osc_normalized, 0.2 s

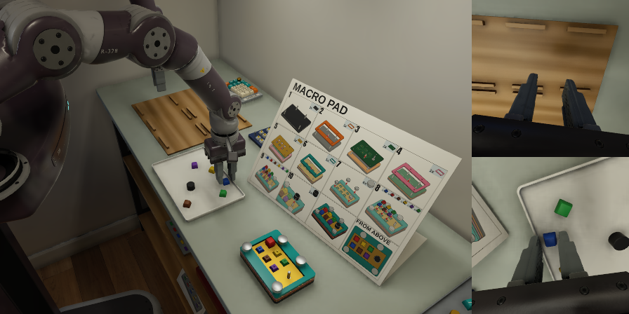R 485 38 29, -1 -1 -100, -99 -14 1, 25. L 365 442 120, -1 -1 -100, -15 99 0, 36. Base. Camera 321 -674 683, 20 75 -63, 96 -27 -1

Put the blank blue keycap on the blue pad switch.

[-0.029, -0.002, -0.015, 0.000, 0.000, 0.000, 0.47, 0.000, 0.000, 0.000, 0.000, 0.000, 0.000, 0.24, 0.000, 0.000, 0.000]
